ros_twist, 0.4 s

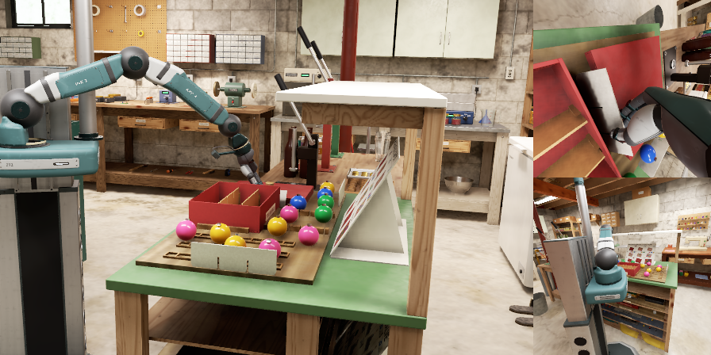R 40 711 900, 57 32 -76, -81 40 -43, 10, tips 15 35 125, 21 59 126, 4 60 125. Base. Camera 1737 238 1308, -94 28 -20, 28 96 3

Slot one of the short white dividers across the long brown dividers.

twist: {linear: {x: -0.005, y: 0.003, z: -0.005}, angular: {x: -0.02, y: 0.02, z: 0.00}}
gripper: {position: 0.000}
thumb: {thumb_x: 0.000, thumb_y: 0.011, thumb_z: 0.000}
index: {index_x: 0.000, index_y: -0.016, index_z: 0.001}
middle: {middle_x: 0.000, middle_y: -0.014, middle_z: 0.000}
cmd_vel: {linear: {x: 0.000, y: 0.000}, angular: {z: 0.000}}
